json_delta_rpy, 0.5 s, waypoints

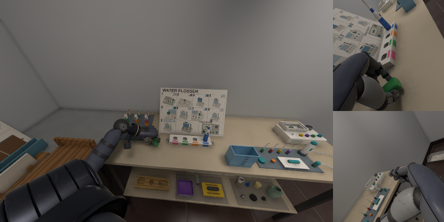R 338 -471 290, 71 67 -21, 69 -72 3, 96, tips 15 -12 123, 21 106 124, 4 106 125, -13 107 122, -28 104 102. L 425 347 36, 25 -12 -96, -72 64 -27, 10, tips 17 -29 124, 15 -63 126, 7 -45 62, -10 -43 56, -22 -41 51. Base. Head 36 36. Camera 121 51 567, 66 47 -59, 58 -81 0

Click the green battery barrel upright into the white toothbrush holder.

{"right": {"position": {"x": 0.2, "y": 0.0, "z": -0.1}}, "left": {"position": {"x": -2.2, "y": -0.4, "z": -5.1}, "rotation": {"roll": 0.0, "pitch": 0.1, "yaw": 0.0}, "grip": 0.00, "thumb": {"thumb_x": 1.0, "thumb_y": -16.0, "thumb_z": -5.0}, "index": {"index_x": 3.2, "index_y": 17.5, "index_z": -6.3}, "ring": {"ring_x": -0.1, "ring_y": -0.3, "ring_z": -0.1}, "little": {"little_x": 0.7, "little_y": 0.8, "little_z": 0.5}}, "head": {"pan": -0.1, "tilt": 0.0}}
